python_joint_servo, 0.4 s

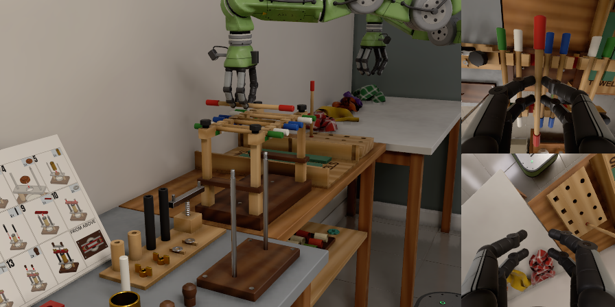R joints 21 -7 82 39 120 151 42, 503 -347 1038, 1 3 -100, 56 83 4, 33, tips 18 -25 146, 18 25 147, -18 24 146, -18 -25 147. L joints 32 54 38 1 143 115 -157, 603 515 1050, 0 -2 -100, 5 -100 2, 6, tips 18 11 146, 18 -11 146, -18 -11 147, -18 11 147. Torso joints 787. Base. Camera -85 1771 1301, 48 -84 -26, -87 -49 -2
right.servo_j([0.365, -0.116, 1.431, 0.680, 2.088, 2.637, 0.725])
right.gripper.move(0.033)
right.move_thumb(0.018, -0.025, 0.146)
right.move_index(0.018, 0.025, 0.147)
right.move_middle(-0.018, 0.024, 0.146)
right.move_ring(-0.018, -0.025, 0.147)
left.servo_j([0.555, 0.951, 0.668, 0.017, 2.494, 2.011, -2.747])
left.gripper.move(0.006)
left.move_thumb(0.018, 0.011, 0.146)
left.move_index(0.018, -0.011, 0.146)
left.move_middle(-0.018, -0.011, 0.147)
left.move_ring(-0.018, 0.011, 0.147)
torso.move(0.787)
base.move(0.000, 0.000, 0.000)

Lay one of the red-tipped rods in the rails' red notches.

right.servo_j([0.364, -0.115, 1.430, 0.679, 2.088, 2.636, 0.725])
right.move_middle(-0.018, 0.023, 0.147)
right.move_ring(-0.018, -0.024, 0.147)
left.servo_j([0.570, 0.959, 0.576, 0.053, 2.513, 1.936, -2.763])
left.gripper.move(0.000)
left.move_thumb(0.018, -0.001, 0.141)
left.move_index(0.018, 0.006, 0.139)
left.move_middle(-0.018, 0.007, 0.138)
left.move_ring(-0.018, -0.008, 0.138)
